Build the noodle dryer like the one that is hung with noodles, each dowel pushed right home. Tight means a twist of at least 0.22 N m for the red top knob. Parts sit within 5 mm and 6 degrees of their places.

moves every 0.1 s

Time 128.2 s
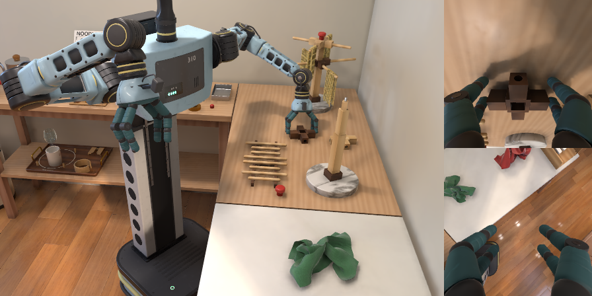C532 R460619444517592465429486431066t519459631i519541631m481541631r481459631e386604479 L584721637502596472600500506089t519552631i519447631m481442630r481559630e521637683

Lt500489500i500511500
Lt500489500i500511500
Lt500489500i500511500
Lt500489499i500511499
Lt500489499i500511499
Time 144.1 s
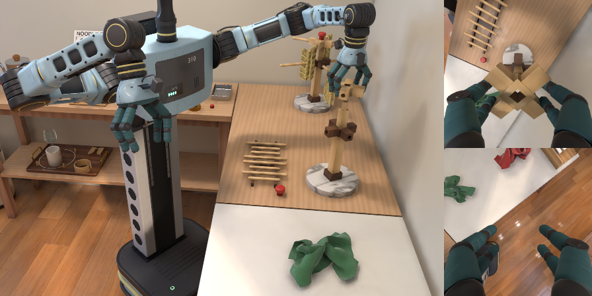C532 R460619444517592465429486431066t519459631i519541631m481541631r481459631e386605479 L598636552500600500594500533067t517540630i519457631m481455632r481544632e568602620

Li498544489m498544490r498457490
L500500501i497543489m497544490r497457490
L501502500500501501500i497544489m497544490r497457490
L501506499i497544488m497544490r497457490
L501511500i497544488m497544490r497457490
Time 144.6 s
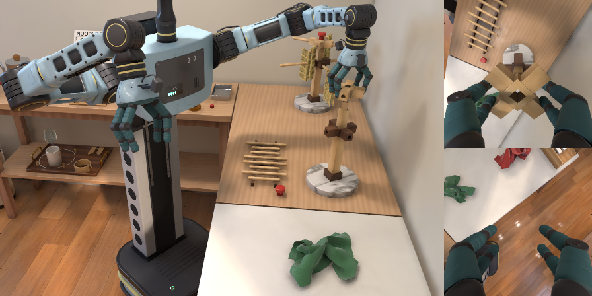C532 R460619444517592465429486431066t519459631i519541631m481541631r481459631e386605479 L598637552500600500595500532067t517540630i519457631m481455632r481544632e568602620

L500514501i497544488m497544490r497456490
L500513501i497543489m497544490r497456490
L499511501i497543489m497544490r497457490
L499509501i497544488m497544489r497457489
L499507501i497544488m497544489r497457489
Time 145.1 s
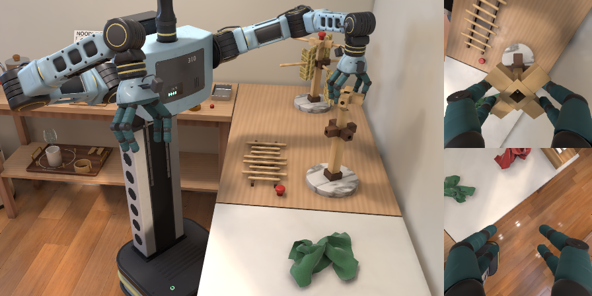C532 R460619444517592465429486431066t519459631i519541631m481541631r481459631e386605479 L598643552499600500595500532067t517540630i519457631m481455632r481544632e568604621

L499505501i497544488m497544490r497457490
L499503501i497543489m497544490r497457490
Li497543489m497544490r497457490
Li497543488m497544489r497457490
Li497544488m497544489r497457490
Li497544488m496544489r496457490
Li496543489m496544490r496457490
Li496543489m496544490r496457490
Li496543488m496544489r496457490
Li496544488m496544489r496457490
L500500502i496544488m496544489r496457490
Li496543488m496544489r496457489
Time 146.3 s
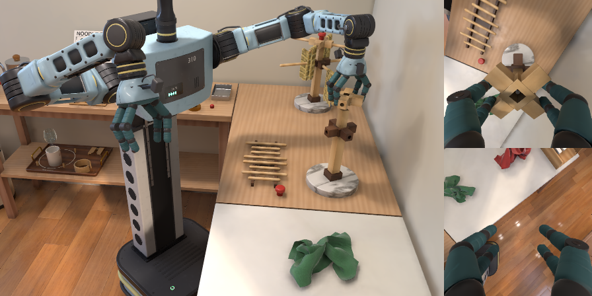C532 R460619444517592465429486431066t519459631i519541631m481541631r481459631e386605479 L598644552499600500595501532067t517540630i519457631m481455632r481544632e568605621

Li496543488m496544489r496457489
Li496543488m496544489r496457490
Li496543488m496544489r496457490
Li496543488m496544489r496457490
L499500501i496543488m496544489r496457489
L499504501i496543488m496544489r496457489
L499508501i496543488m496544489r496457490
L499512501i496543488m496544489r496457490
L499512501i496543488m495544489r495457490
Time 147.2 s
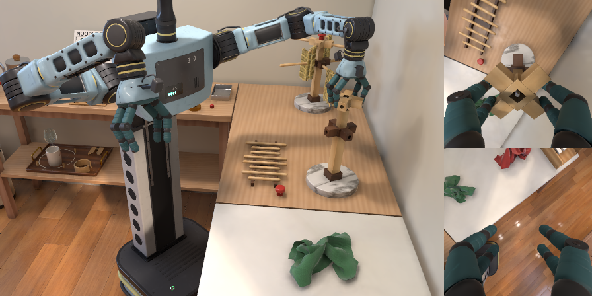C532 R460619444517592465429486431066t519459631i519541631m481541631r481459631e386605479 L598646552499600500595501532067t517540630i519457631m481455632r481544632e569606621

L499511501i495543488m495544489r495457489
L499508501i495543488m495544489r495457489
L499505501i495543488m495544489r495457489
Li495543488m495544489r495457490
Li495543488m495544489r495457490
Li495543488m495544489r495457489
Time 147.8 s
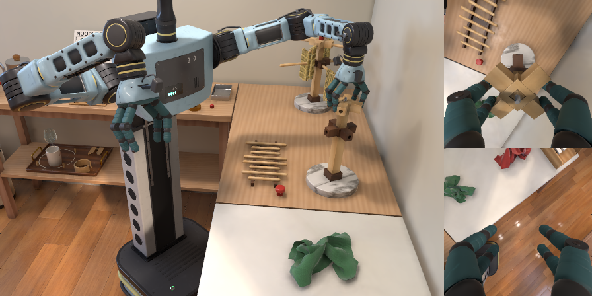C532 R460619444517592465429486431066t519459631i519541631m481541631r481459631e386605479 L598650552500600500595500532067t517540630i519457631m481455632r481544631e569607622

Li495543488m495544489r495457489
Li495543488m495544489r495457489
Lt501486499i497523497m497523498r497477498
Lt500501500i500499500m500501500r500500501
L500494501t500502500i500498500m500498500r500502500
L500484501t500504500i500496500m500496500r500504500
L498474501t500512500i500490500m500490500r500510500
L495469500500502500500t501519499i500484499m500483499r500517499
L483468497499504500500t502487500i500517500m500516500r500484500
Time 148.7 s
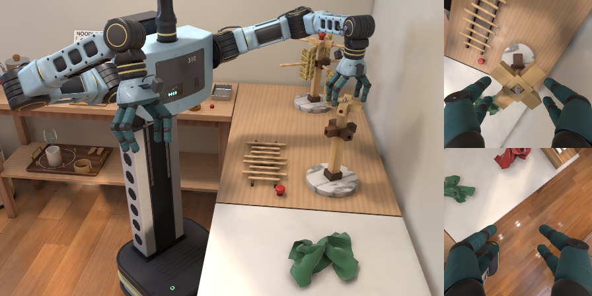C532 R460619444517592465429486431066t519459631i519541631m481541631r481459631e386605479 L598643552499600500595501532089t517552631i519447631m481445632r481554632e568605621

L467468491499507499500t501468497i500540495m500540496r500461496
L448477483500510499500t501495500i500503499m500502499r500498499e495485494
L434490476500511500500t500499500i500500499m500500498r500501498
L429513474501512500500t500496501i500501500m500500499r500500499
L432536475501513501500t500488500i500512500
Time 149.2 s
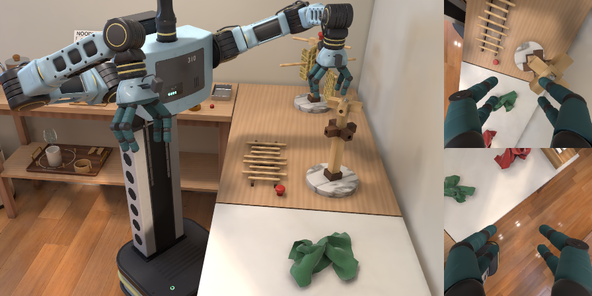C532 R460619444517592465429486431066t519459631i519541631m481541631r481459631e386605479 L578636545501600499598499519060t519538631i519462631m481459632r481541632e567600619

L441556479501513501500t500488500i500512500m500511500
L451570483500514502500i500505500m500511500r500489500
L460579488500514502500t500497500i500504500m500505500r500495500e506522487
L466584492499514502500m500505500r500495500
L472587495499513501500t500494498i500509497m500508498r500493498
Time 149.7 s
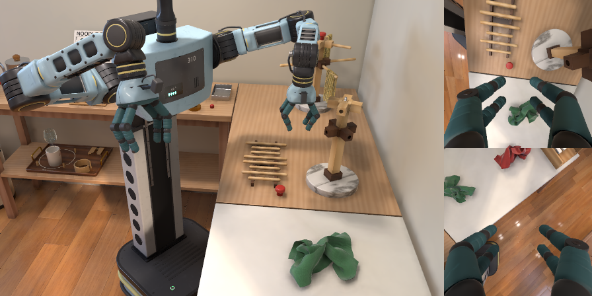C532 R460619444517592465429486431066t519459631i519541631m481541631r481459631e386605479 L558663537500600501600500500036t519526631i519474632m481472631r481528631e569607613

L476588497499513501500t500485496i500522493m500521494r500479494
L481588499499513501500t500501500i500499500m500501500r500498500
L485584501499512500500t500505501i500495501e502532483
L489573502499510500500i500489503e500526484
L493556502e500521489
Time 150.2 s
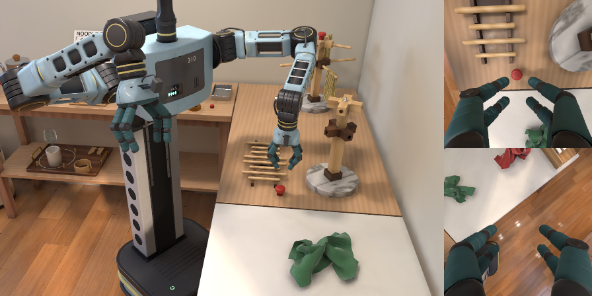C532 R460619444517592465429486431066t519459631i519541631m481541631r481459631e386605479 L551698536500600501599500483030t519524631i519478630m481477631r481523630e570620606

L496538503499504500500
L498522502
L499512502
hold
hold
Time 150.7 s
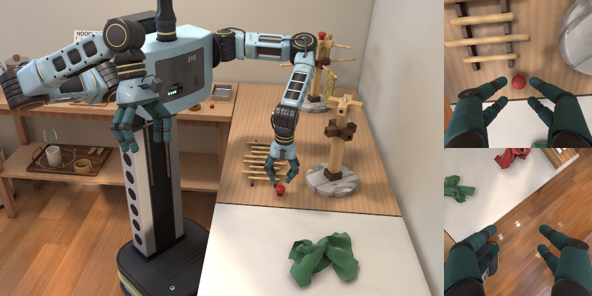C532 R460619444517592465429486431066t519459631i519541631m481541631r481459631e385604479 L550708536500600500598500480033t519525631i519476631m481475631r481524631e570624604

hold
hold
L500506500
L500513498
L500521498
L501524499
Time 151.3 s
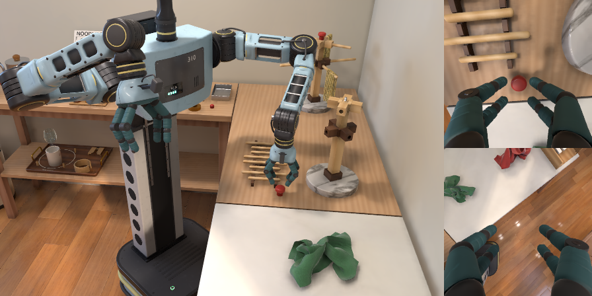C532 R460619444517592465429486431066t519459631i519541631m481541631r481459631e385604479 L550712535500600500598500480033t519525631i519476631m481475631r481524631e570626603

L500522500
L500518501
L500512501
L500508501500499500500t500496500i500505500m500505500r500496500
hold
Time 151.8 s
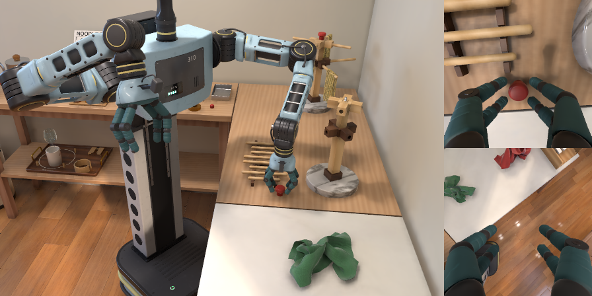C532 R460619444517592465429486431066t519459631i519541631m481541631r481459631e385604479 L550719535500600500598500480033t519525631i519476631m481475631r481524631e569629601

L500502501500500500500t500496500r500496500
Lt500496500i500505500m500505500r500496500
Lt500496500i500505500m500505500r500496500
Lt500496500m500505500r500496500
L499499501t500496500i500505500m500505500r500496500
